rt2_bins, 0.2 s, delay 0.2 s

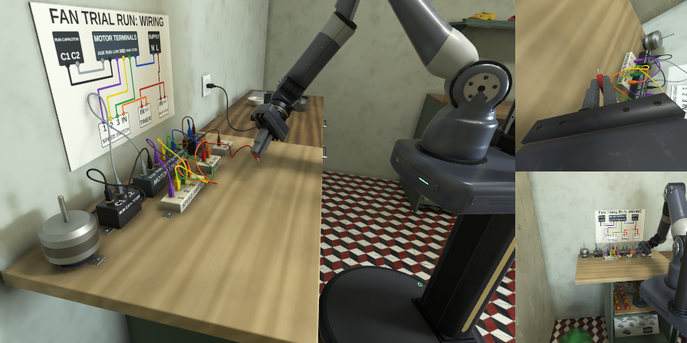R 555 -80 86, 46 62 -63, 57 34 75, 10. Base. Camera 649 649 388, -12 -89 -44, -99 10 6

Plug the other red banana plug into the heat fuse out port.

0 130 102 135 92 102 119 255 128 128 128
